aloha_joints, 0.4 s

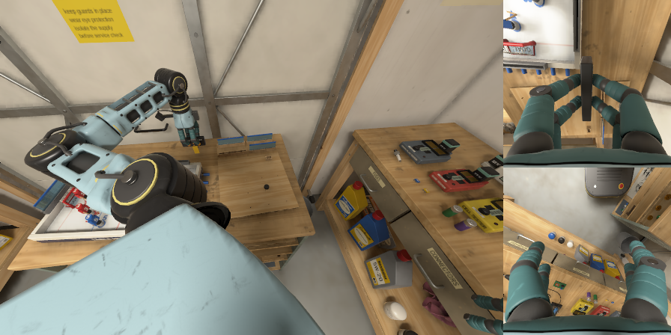R joints -19 134 35 127 -51 73 142, 358 -201 290, 0 0 -100, 0 100 0, 112, tips 19 -66 131, 19 66 131, -19 66 131, -19 -66 131. L joints 108 126 -99 105 -98 98 38, 214 609 167, 1 0 -100, 51 86 0, 7, tips 19 11 130, 19 -12 130, -19 -12 130, -19 11 130. Torso joints 768. Base. Head 53 50. Camera 97 63 604, 38 52 -77, 80 -60 0
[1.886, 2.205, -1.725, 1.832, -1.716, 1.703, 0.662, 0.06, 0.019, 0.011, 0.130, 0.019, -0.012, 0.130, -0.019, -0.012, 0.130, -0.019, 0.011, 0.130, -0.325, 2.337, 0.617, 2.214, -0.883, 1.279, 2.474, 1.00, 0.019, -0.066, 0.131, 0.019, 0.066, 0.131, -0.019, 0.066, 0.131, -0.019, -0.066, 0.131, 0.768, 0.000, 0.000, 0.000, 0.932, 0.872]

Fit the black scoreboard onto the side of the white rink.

[1.765, 2.393, -1.602, 1.640, -1.709, 1.677, 0.240, 0.00, 0.019, -0.011, 0.117, 0.019, 0.022, 0.108, -0.019, 0.024, 0.106, -0.019, -0.024, 0.106, -0.326, 2.337, 0.616, 2.216, -0.885, 1.277, 2.475, 1.00, 0.019, -0.066, 0.131, 0.019, 0.066, 0.131, -0.019, 0.066, 0.131, -0.019, -0.066, 0.131, 0.768, 0.000, 0.000, 0.000, 0.929, 0.872]
